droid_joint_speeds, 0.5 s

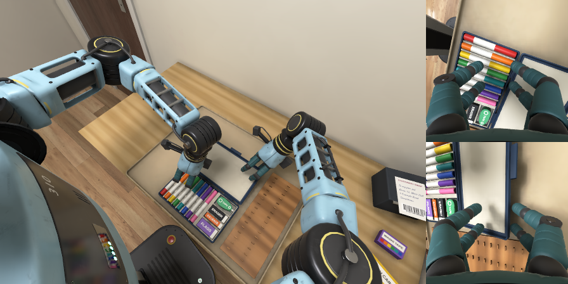R joints 74 12 -90 51 107 -85 30, 502 -32 841, -36 28 -89, 93 15 -33, 44, tips 19 -30 131, 19 30 131, -19 30 131, -19 -30 131. L joints 81 27 -100 113 -94 94 115, 331 87 865, -16 22 -96, 88 47 -4, 39, tips 19 28 131, 19 -28 131, -19 -28 131, -19 28 131. Torso joints 692. Base. Camera 225 -176 1431, 35 43 -83, 75 -67 -3

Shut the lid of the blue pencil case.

[0.31, 0.41, -0.07, 1.15, -0.20, 0.15, 0.71, 0.61, 0.000, 0.000, 0.000, 0.000, 0.000, 0.000, 0.000, 0.000, 0.000, 0.000, 0.000, 0.000, -0.01, 0.78, -0.03, 0.26, 0.12, 0.01, 0.15, 0.65, 0.000, 0.000, 0.000, 0.000, 0.000, 0.000, 0.000, 0.000, 0.000, 0.000, 0.000, 0.000, 0.000, 0.000, 0.000, 0.000]
